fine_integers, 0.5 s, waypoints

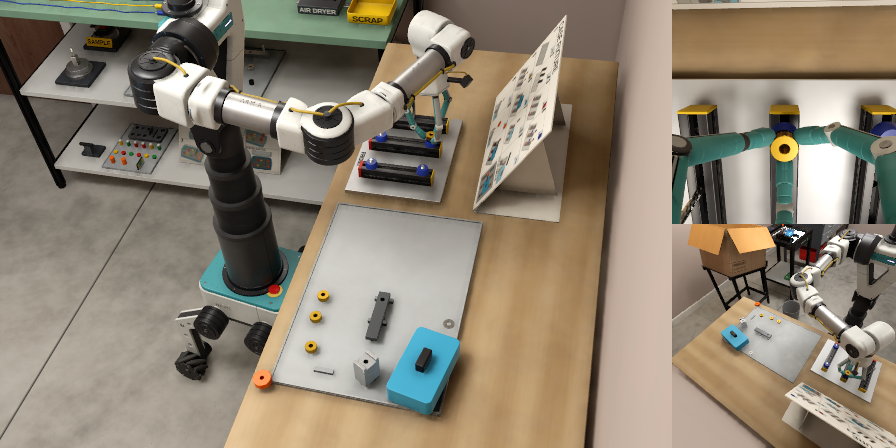R 504 149 74, 0 0 -100, -37 -93 0, 19, tips 0 -15 199, 14 8 199, -14 9 199. Base. Camera 1021 -1274 1375, -34 60 -72, 91 40 -9
50378,14888,7364,-30803,5952,54,1871,0,-1505,19918,1365,814,19908,-1387,861,19896,0,0,0

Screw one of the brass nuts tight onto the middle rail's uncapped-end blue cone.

50316,14869,7374,-22306,22119,61,372,0,274,19316,-702,-298,19106,524,-441,19085,10,-9,4
